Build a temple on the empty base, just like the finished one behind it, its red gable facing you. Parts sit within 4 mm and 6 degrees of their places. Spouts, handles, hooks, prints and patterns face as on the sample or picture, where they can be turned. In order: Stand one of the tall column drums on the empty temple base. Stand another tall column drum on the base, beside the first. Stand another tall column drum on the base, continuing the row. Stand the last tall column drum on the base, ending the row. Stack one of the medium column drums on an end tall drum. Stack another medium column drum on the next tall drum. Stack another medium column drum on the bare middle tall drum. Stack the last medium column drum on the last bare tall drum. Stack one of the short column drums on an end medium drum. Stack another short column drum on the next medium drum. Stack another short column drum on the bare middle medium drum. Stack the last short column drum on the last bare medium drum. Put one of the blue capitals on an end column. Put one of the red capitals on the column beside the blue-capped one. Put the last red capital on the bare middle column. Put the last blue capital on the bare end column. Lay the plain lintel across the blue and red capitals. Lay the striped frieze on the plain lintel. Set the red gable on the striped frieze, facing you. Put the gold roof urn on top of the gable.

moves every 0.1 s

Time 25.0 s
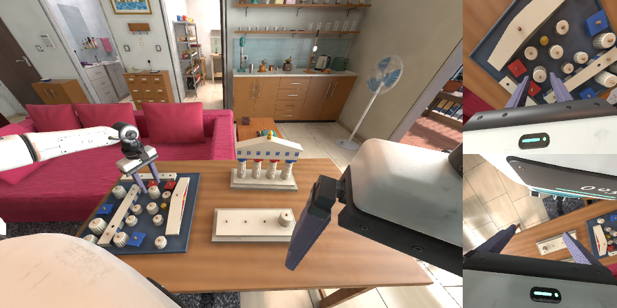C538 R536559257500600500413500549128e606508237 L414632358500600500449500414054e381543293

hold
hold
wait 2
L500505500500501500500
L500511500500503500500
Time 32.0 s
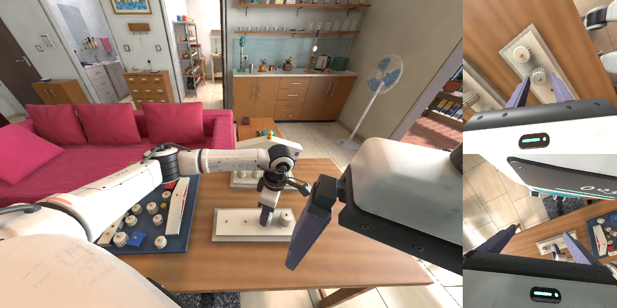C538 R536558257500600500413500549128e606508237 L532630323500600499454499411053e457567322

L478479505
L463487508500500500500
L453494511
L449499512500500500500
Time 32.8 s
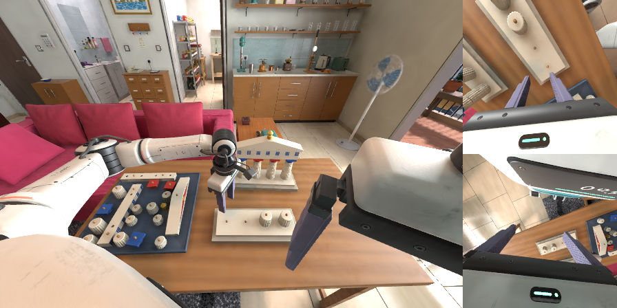C538 R536558257500600500413500549128e606508236 L494624332501600500454501411053e419561320

L447502512
L446502512499501500500
L446502512
L446502512
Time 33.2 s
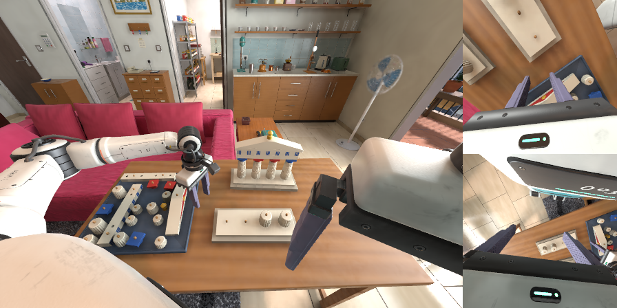C538 R536558257500600500413500549128e606508237 L470625337501600500453500412053e399555310

L447502512
L447502512500501501500
L447502512
L447502512
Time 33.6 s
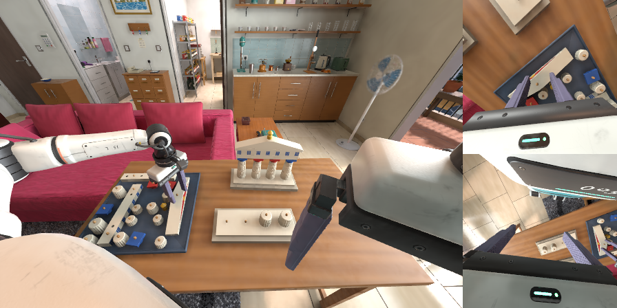C538 R536558257500600500413500549128e606508237 L446626343500600500452500412053e386547299

L446503512
L446502512500501500500
L446502511
L447502512
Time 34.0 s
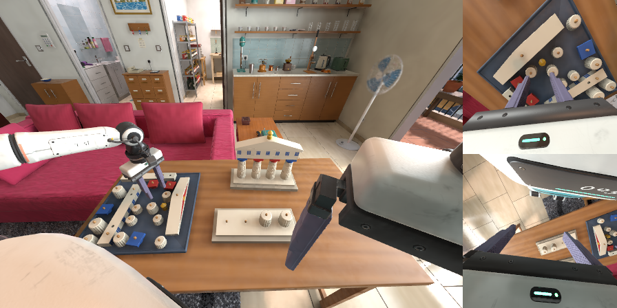C538 R536558257500600500413500549128e606508237 L422627348501600500451500413053e379540290

L447502512500501501500
L446502512
L446502512
L447502512
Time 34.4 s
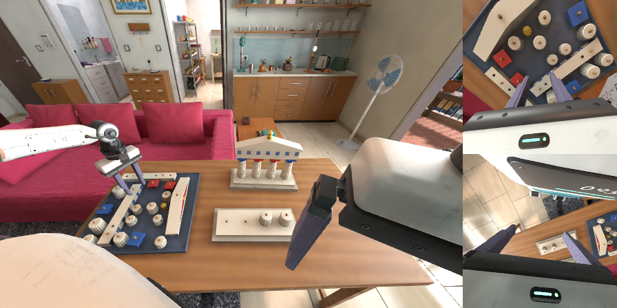C538 R536558257500600500413500549128e606508237 L399628353501600499450500413053e377537286

L449503511
L452503510501501501500
L462504509
L474505506
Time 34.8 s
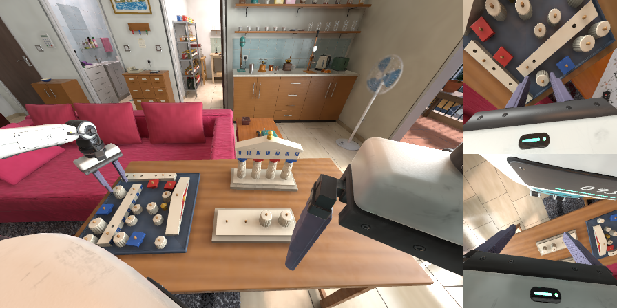C538 R536558257500600500413500549128e606508237 L378629358501600500450500413053e377538287

L486506503
L495505501
L500503500
hold
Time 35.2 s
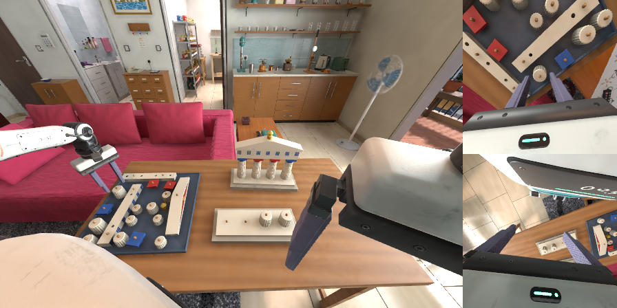C538 R536558257500600500413500549128e606508237 L375631358500600500450500414053e378539288

hold
hold
hold
L500505500500501500500
L500511500500503500500
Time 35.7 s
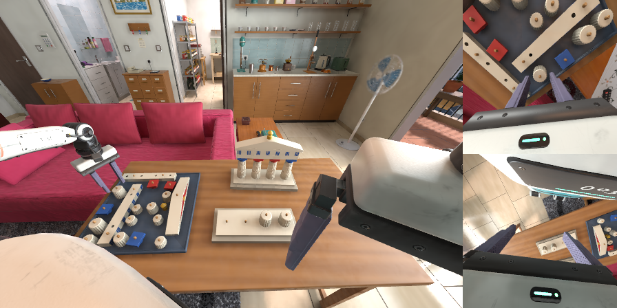C538 R536558257500600500413500549128e606508237 L375632358500600500449500414053e378539288

L500517500500504500500
L500520500500504500500
L500516500
L500510500
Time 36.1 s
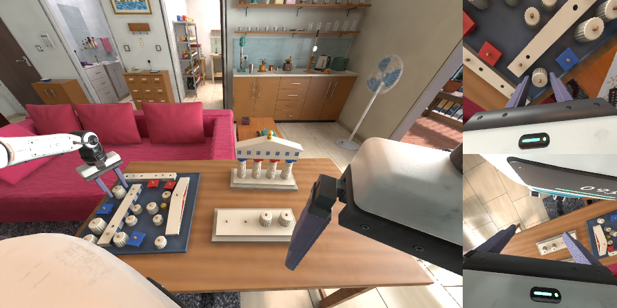C538 R536558257500600500413500549128e606508236 L375640358500600500445500417053e379541290

L500505500
hold
hold
L500499500500500500475
hold
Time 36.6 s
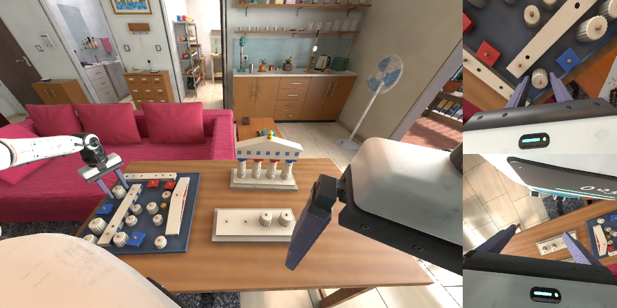C538 R536558257500600500413500549128e606508237 L375641358500600500445500416053e379542290

hold
hold
hold
hold
L500499500
